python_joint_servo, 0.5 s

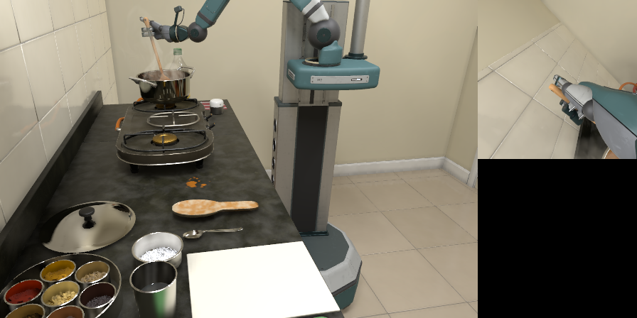R joints 105 35 108 -48 96, -88 -688 1190, 38 -93 -1, -92 -37 -13, 0, tips 64 96 79, 23 46 56, 5 45 53. Torso joints 716. Base. Camera 1446 -395 1343, -91 6 -41, 7 100 0
arm.servo_j([1.828, 0.611, 1.887, -0.838, 1.670])
arm.gripper.move(0.000)
arm.move_thumb(0.064, 0.096, 0.079)
arm.move_index(0.023, 0.046, 0.056)
arm.move_middle(0.005, 0.045, 0.053)
torso.move(0.716)
base.move(0.000, 0.000, 0.000)

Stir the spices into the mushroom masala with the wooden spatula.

arm.servo_j([1.681, 0.610, 1.886, -0.836, 1.666])
arm.move_thumb(0.063, 0.096, 0.080)
arm.move_index(0.023, 0.049, 0.055)
arm.move_middle(0.005, 0.048, 0.052)
